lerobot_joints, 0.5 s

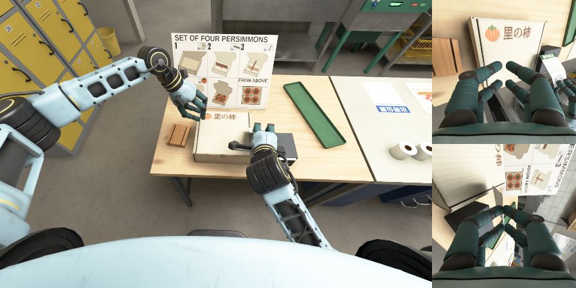R joints -11 12 -37 136 -39 -77 40, 439 -129 179, 84 -14 -53, 52 -5 85, 0, tips 19 -8 130, 19 4 131, -19 6 131, -19 -6 131. L joints 72 36 -78 84 -84 70 -49, 524 71 165, -2 -47 -88, -2 -88 47, 5, tips 19 10 131, 19 -10 131, -19 -10 131, -19 10 131. Torso joints 751. Base. Camera 120 3 636, 51 2 -86, 3 -100 0
{"right_j1.pos": -11.5, "right_j2.pos": 12.2, "right_j3.pos": -37.1, "right_j4.pos": 136.2, "right_j5.pos": -38.7, "right_j6.pos": -77.3, "right_j7.pos": 40.3, "right_grip.pos": 0, "right_thumb_x.pos": 18.7, "right_thumb_y.pos": -8.2, "right_thumb_z.pos": 130.4, "right_index_x.pos": 18.6, "right_index_y.pos": 4.3, "right_index_z.pos": 130.8, "right_middle_x.pos": -18.6, "right_middle_y.pos": 6.4, "right_middle_z.pos": 130.8, "right_ring_x.pos": -18.6, "right_ring_y.pos": -6.2, "right_ring_z.pos": 130.6, "left_j1.pos": 71.6, "left_j2.pos": 36.3, "left_j3.pos": -77.9, "left_j4.pos": 84.5, "left_j5.pos": -84.1, "left_j6.pos": 70.2, "left_j7.pos": -48.7, "left_grip.pos": 4, "left_thumb_x.pos": 18.6, "left_thumb_y.pos": 10.4, "left_thumb_z.pos": 131.3, "left_index_x.pos": 18.6, "left_index_y.pos": -10.4, "left_index_z.pos": 130.9, "left_middle_x.pos": -18.6, "left_middle_y.pos": -10.2, "left_middle_z.pos": 131.0, "left_ring_x.pos": -18.6, "left_ring_y.pos": 9.9, "left_ring_z.pos": 131.5, "t1.pos": 751.3, "forward.pos": 0.0, "left.pos": 0.0, "turn_left.pos": 0.0}

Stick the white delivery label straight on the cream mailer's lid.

{"right_j1.pos": 3.5, "right_j2.pos": -6.8, "right_j3.pos": -45.3, "right_j4.pos": 113.8, "right_j5.pos": -45.8, "right_j6.pos": -82.5, "right_j7.pos": 39.9, "right_grip.pos": 0, "right_thumb_x.pos": 18.7, "right_thumb_y.pos": -4.0, "right_thumb_z.pos": 129.0, "right_index_x.pos": 18.6, "right_index_y.pos": -2.6, "right_index_z.pos": 127.6, "right_middle_x.pos": -18.6, "right_middle_y.pos": -1.7, "right_middle_z.pos": 126.9, "right_ring_x.pos": -18.6, "right_ring_y.pos": 0.9, "right_ring_z.pos": 127.3, "left_j1.pos": 71.5, "left_j2.pos": 36.7, "left_j3.pos": -77.8, "left_j4.pos": 84.8, "left_j5.pos": -84.0, "left_j6.pos": 69.9, "left_j7.pos": -48.2, "left_grip.pos": 4, "left_thumb_x.pos": 18.4, "left_thumb_y.pos": 10.1, "left_thumb_z.pos": 131.3, "left_index_x.pos": 18.6, "left_index_y.pos": -10.9, "left_index_z.pos": 130.9, "left_middle_x.pos": -18.6, "left_middle_y.pos": -11.0, "left_middle_z.pos": 131.0, "left_ring_x.pos": -18.6, "left_ring_y.pos": 10.3, "left_ring_z.pos": 131.3, "t1.pos": 751.4, "forward.pos": 0.0, "left.pos": 0.0, "turn_left.pos": 0.0}
